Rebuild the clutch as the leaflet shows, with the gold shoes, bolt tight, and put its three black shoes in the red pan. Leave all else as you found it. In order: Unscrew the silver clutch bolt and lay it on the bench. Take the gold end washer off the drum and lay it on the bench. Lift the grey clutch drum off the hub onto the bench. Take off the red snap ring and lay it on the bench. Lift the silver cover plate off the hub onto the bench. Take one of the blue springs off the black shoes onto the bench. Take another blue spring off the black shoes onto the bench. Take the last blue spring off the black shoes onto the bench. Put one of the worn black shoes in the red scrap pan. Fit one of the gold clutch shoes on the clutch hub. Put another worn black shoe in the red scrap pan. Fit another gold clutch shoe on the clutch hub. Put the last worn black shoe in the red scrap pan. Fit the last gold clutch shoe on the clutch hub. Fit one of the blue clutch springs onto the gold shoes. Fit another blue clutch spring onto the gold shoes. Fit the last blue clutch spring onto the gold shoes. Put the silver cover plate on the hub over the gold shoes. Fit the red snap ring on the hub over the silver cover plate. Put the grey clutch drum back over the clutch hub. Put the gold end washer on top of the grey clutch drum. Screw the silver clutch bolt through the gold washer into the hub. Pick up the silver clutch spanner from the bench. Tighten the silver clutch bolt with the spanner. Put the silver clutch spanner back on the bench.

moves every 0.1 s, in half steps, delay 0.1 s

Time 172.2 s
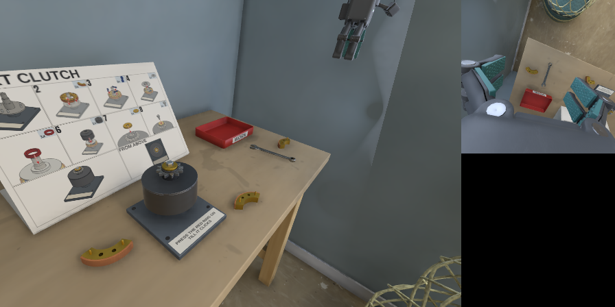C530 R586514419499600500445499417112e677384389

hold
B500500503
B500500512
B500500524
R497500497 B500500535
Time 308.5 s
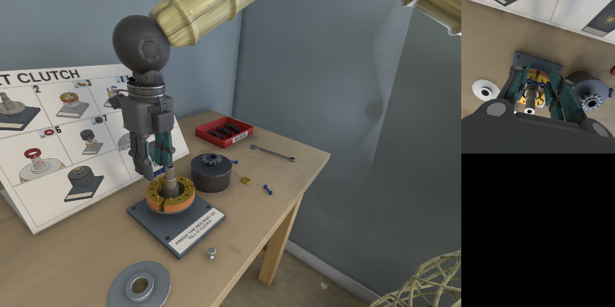C530 R465572347500600500562501579036e556455399

hold
R503502500500502500500
R504508498
R503510500500502500500
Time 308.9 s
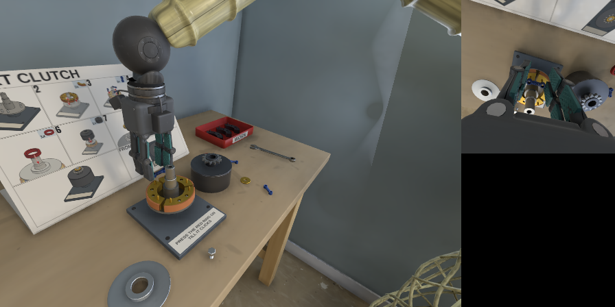C530 R465572348500600500562500578036e556456399

R501510499
R500510500
R501510499
R501508499
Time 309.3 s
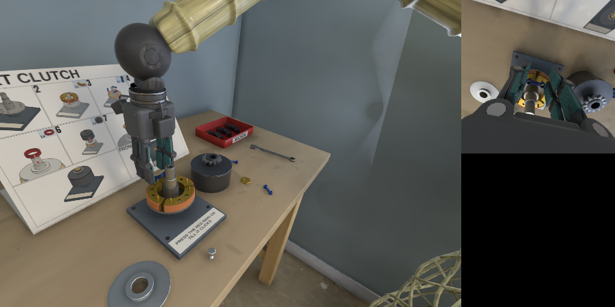C530 R465575348500600500563500578036e556457399

R501508499
R500508500
R500510500
hold
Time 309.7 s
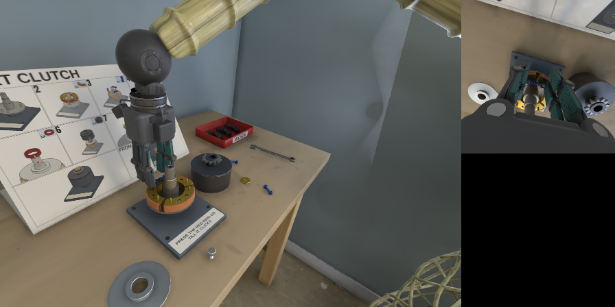C530 R465577347500600500563500578036e555457399

R501498499
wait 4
R500500500
R500500500500500500509
hold
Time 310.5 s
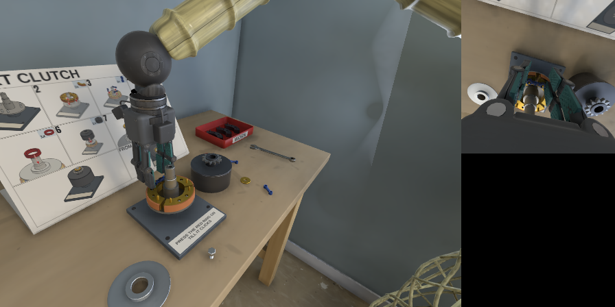C530 R465577347500600500563500578036e555458398

hold
hold
R501498499
R501486499
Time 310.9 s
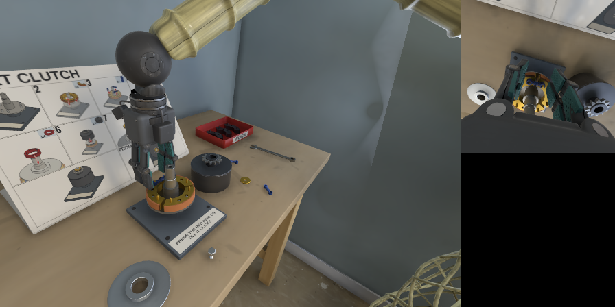C530 R465577348500600499563500578046e555458399

R501470499
R509462508
R522462520501502501500
R537474537501518501500
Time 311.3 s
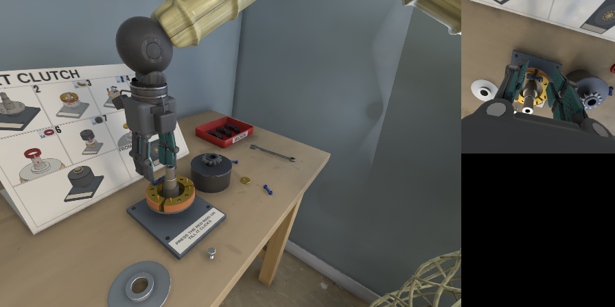C530 R466571349500600500563500578046e557455400

R550486549500540500500
R564498564500552497500
R575502575501554499500e552462553
R581504580500554500500
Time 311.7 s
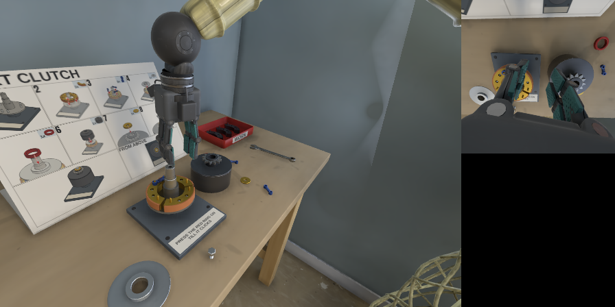C530 R478569361500600500583500556046e565446407

R583504581500554500500
R580504582501554499500
R577504576501554499500
R571514571501548499500
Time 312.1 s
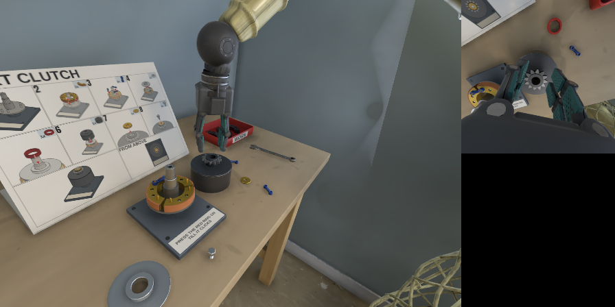C530 R494570376499600500597501523045e578438419

R564526564501540499500
R549546550501530499500e513500518
R534562534501522499500e493516510
R522560520501514499500
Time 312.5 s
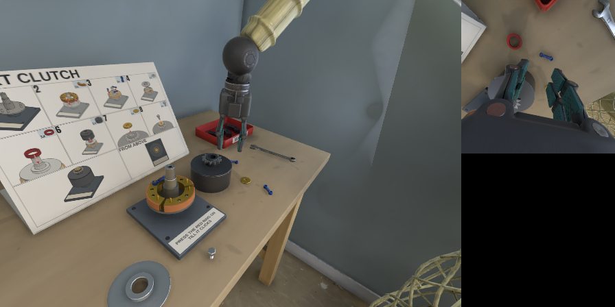C530 R508578390500600500600500491045e586434424

R510542509500508500500
R504520504
R503506500
hold
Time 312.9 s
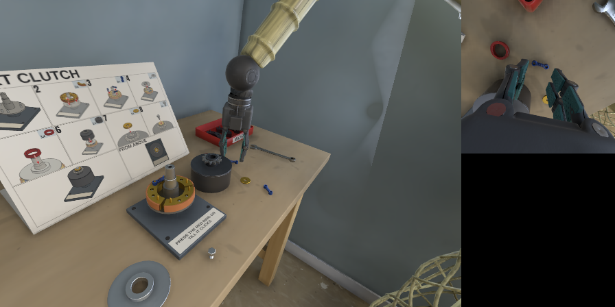C530 R510586393500600500599500485045e583437425

hold
R499510499
R500520500
R501528499
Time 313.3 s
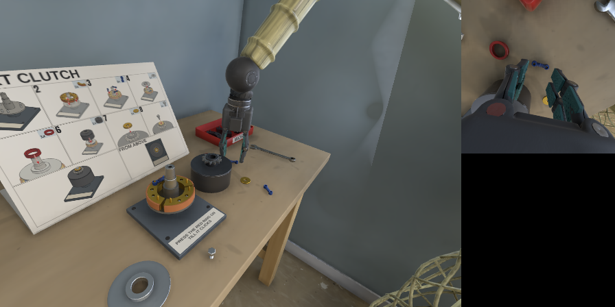C530 R510587393500600500599500485045e582437424

R500528497
R500522497
R501514499500500500488
hold
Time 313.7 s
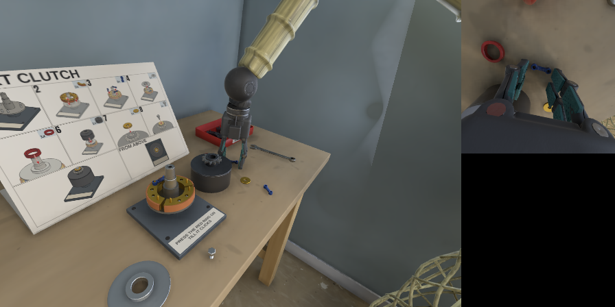C530 R510593392500600500599500485046e579440423

hold
hold
R500496500
R500482500
R501464499
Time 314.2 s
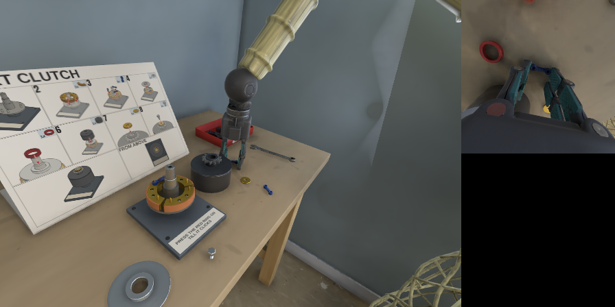C530 R510593393500600500599500485036e578441423

R500448494
R497436492e530470506
R486426477e525468496
R475422456e513468482
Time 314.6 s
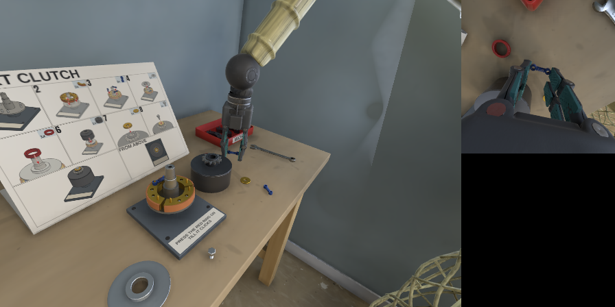C530 R510583392500600500599500486036e584435424

R460432428e490474461
R448446406e468484441
R443460396e457492431
R442466395e456496430
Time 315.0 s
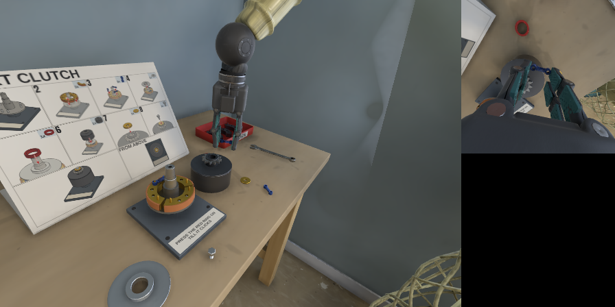C530 R502568378500600500599500485036e582430416

R442468395500502500500e457500428
R442468395e459504427
R442474392e457508425
R442482395e456514424
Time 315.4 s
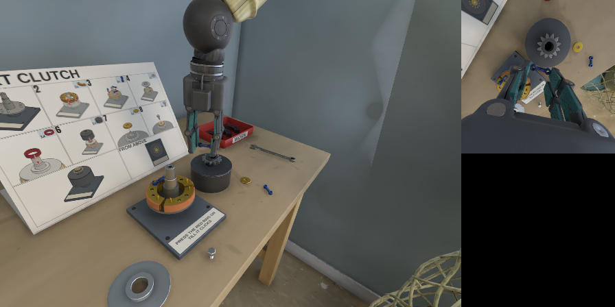C530 R489561355501600500599499485036e573430400

R446490405e459520430
R455498418e466522439
R468506441e474520454
R479516461e479518470
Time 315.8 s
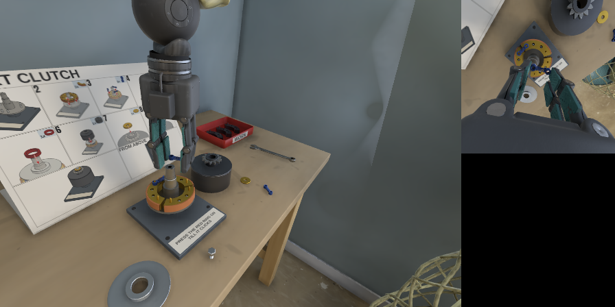C530 R477559334501600500599499485036e563434384

R486536477e478524480
R489556482
R492556485
R494540489
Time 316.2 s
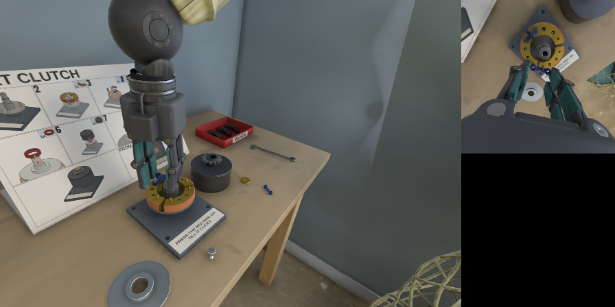C530 R474566328501600500599499485036e558439378

R500520494
hold
hold
hold
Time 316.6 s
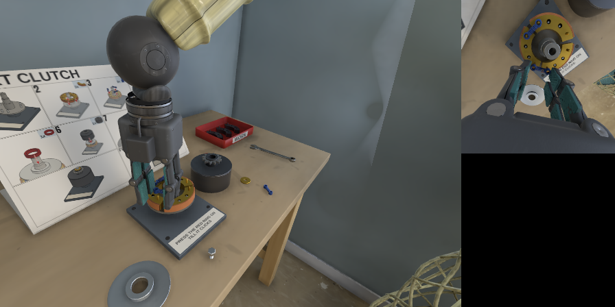C530 R473572326500600500599500485036e556442376

hold
R500502500500504500500
R501508499500506500500
R501510499500504500500
R501510499
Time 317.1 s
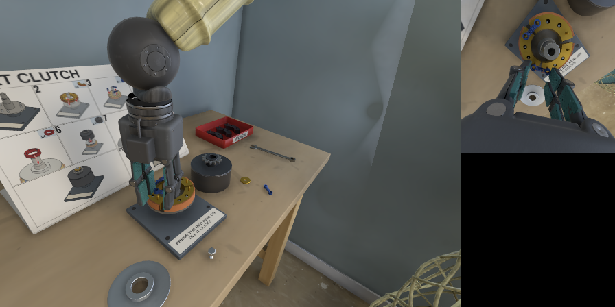C530 R473572326500600500599500483036e555443375

R500510500
R501510501
R500510500
R501510499
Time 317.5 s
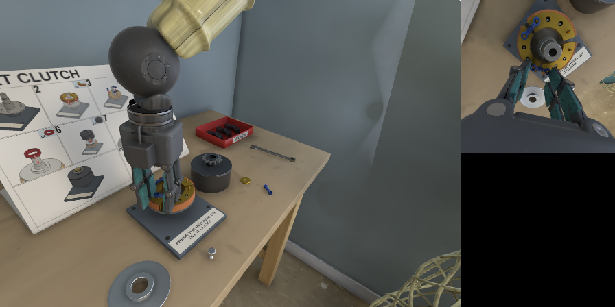C530 R473575326500600500598500482036e555444375

R501510499
R500508500
R500504500
R500500500
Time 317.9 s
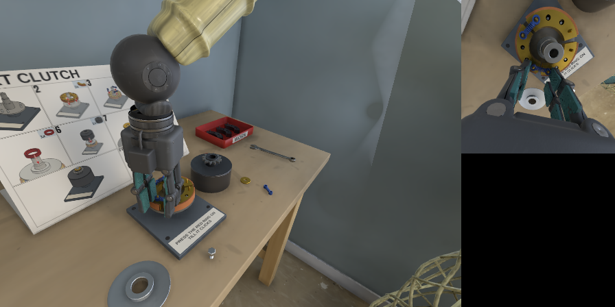C530 R473577326500600500598500482036e554445374

hold
hold
hold
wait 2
R500500500500500500509
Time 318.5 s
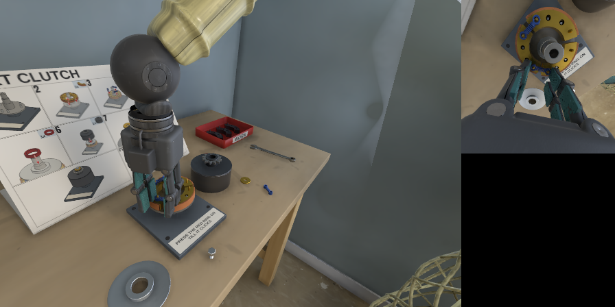C530 R473577326500600500598500482036e554445374

hold
hold
R501498499
R501490499
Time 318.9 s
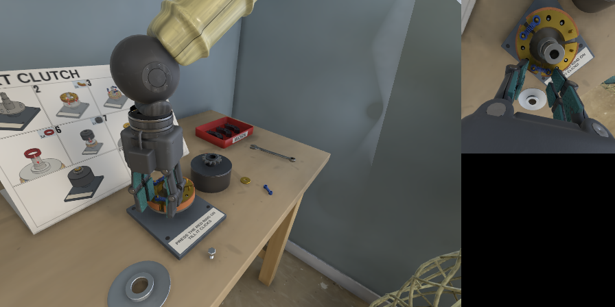C530 R473577326500600500598500482045e554445374

R501476499
R503460500500502503500
R506448503
R514442508500506500500
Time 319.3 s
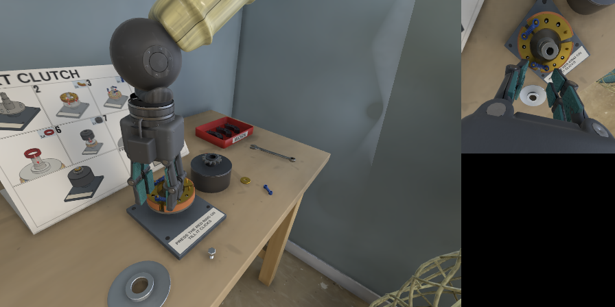C530 R473571327499600500598501481045e556442375

R529440516500510500500
R548450528500520500500
R573472542500530500500
R589502551501538499500e548448528
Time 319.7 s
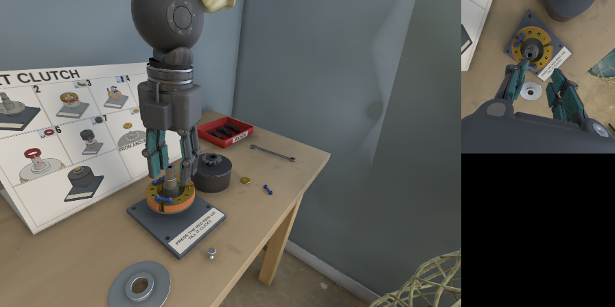C530 R479560330499600500596501473045e564431378

R593524555500544497500e540458518
R591540554499544499500e533464506
R591548554500542500500e527468497
R593548553501542499500e521474492
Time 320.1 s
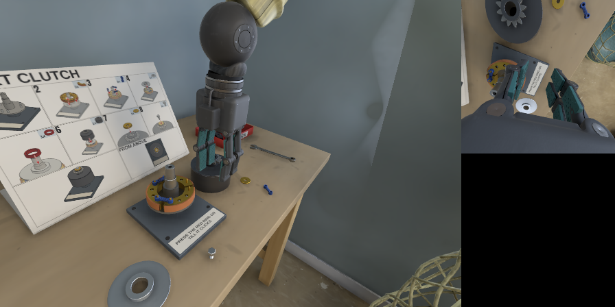C530 R501566343499600499581501442045e573421382

R593548553501540499500
R590548553501540499500
R590550553501540499500
R586546549500538500500
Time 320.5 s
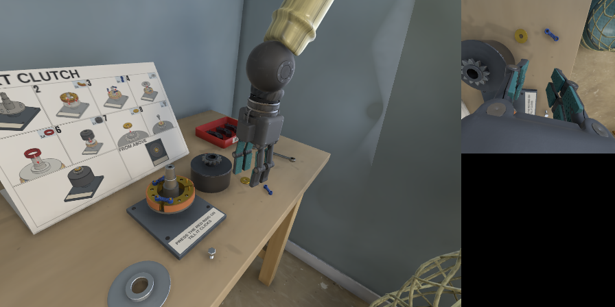C530 R519575353499600500563501422045e577415379

R577540543500534500500
R561532537501528499500
R544524526501520499500
R526514516500512500500
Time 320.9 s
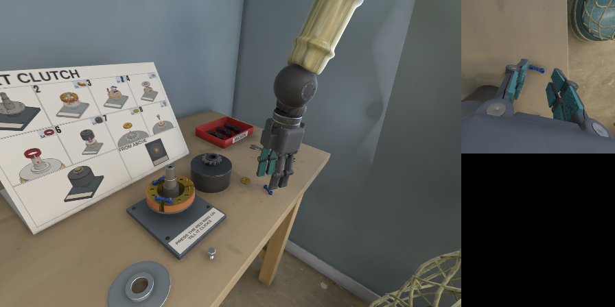C530 R536585363499600500539500408045e577414375

hold
R503500500
hold
hold
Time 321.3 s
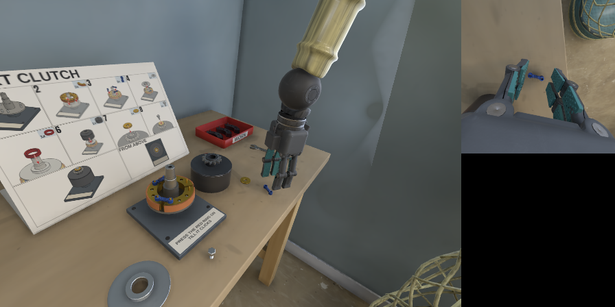C530 R538586365499600500536500407045e577414375

R500510500
R500520500500498497500
R500526500
R499528501
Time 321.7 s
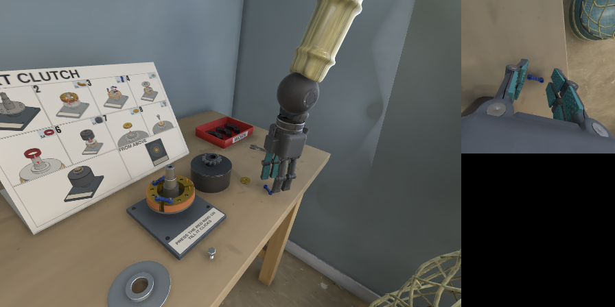C530 R538589365500600500536500407045e575416375

R500522500
R501514499501500501488
hold
R501500499500500500500
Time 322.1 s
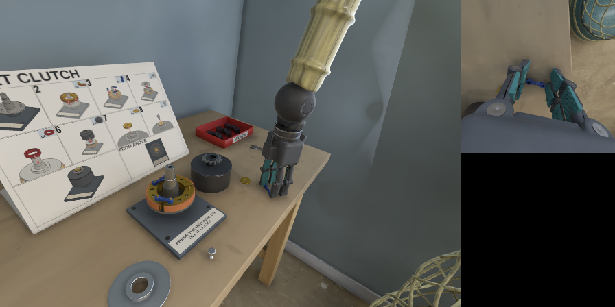C530 R538593365500600500536500407036e571420373

R500500500
R500498500
R500482500
R499464499
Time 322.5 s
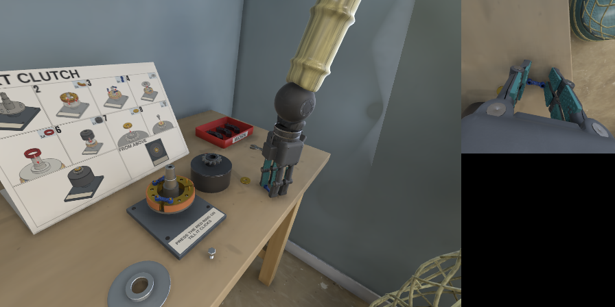C530 R538593365500600500536500407036e571420373

R487452493
R471454487
R445460477
R426466468
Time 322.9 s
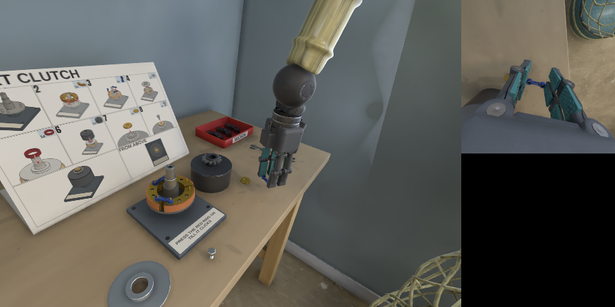C530 R534583363500600500536500407036e577414375

R406468460
R395468455e480522498
R386468452
R388470454
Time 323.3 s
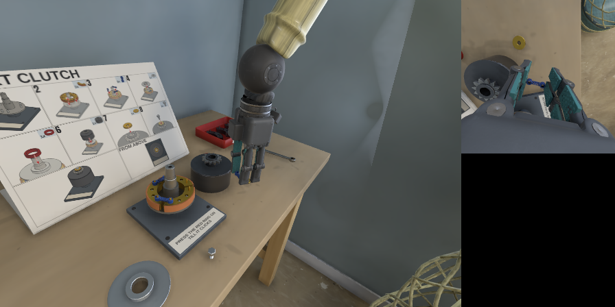C530 R516577355500600500536500407036e575416375

R395474455
R408482459
R432494470
R455500481
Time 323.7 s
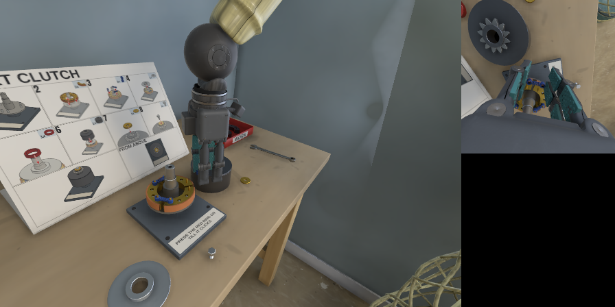C530 R491571345501600500536500407036e568423371

R479502494
R494500497
hold
hold
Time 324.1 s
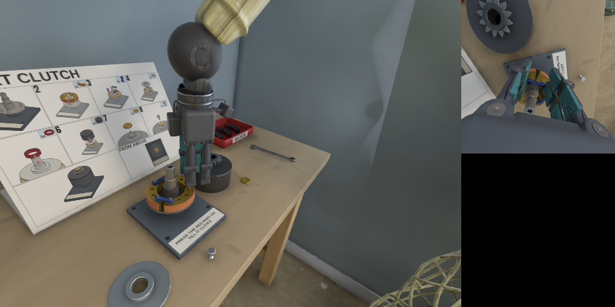C530 R487572344500600500536500407036e565426369

hold
R500504500500502500500
R500508500500504500500
R501510499
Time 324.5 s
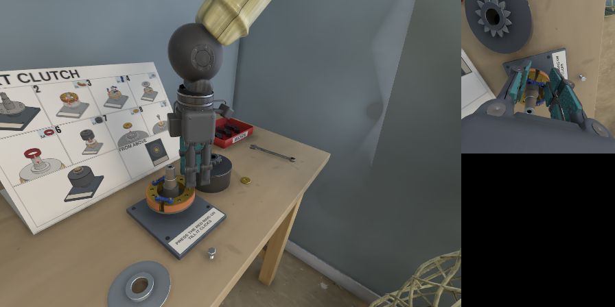C530 R487572344500600500535500407036e565426369

R501510499
R500510500
R500510500
R500510500
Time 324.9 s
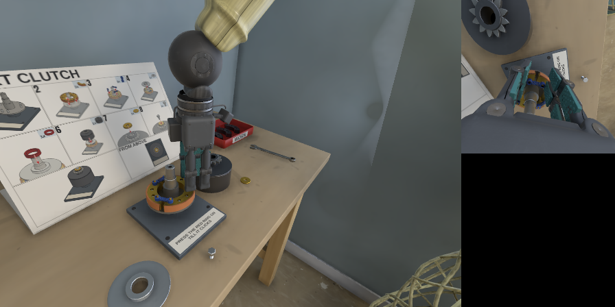C530 R487575344500600500535500406036e564428368

R501510499
R501508499
R500508500
R500506500
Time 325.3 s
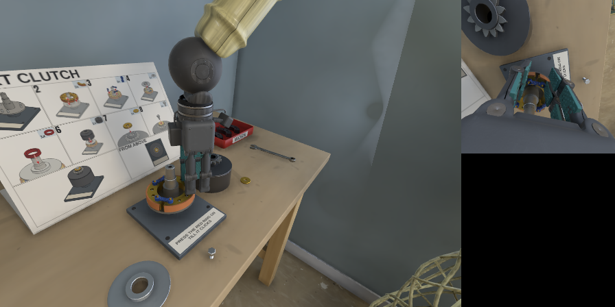C530 R487577344500600500535500406036e563429368

R500500500
hold
hold
hold
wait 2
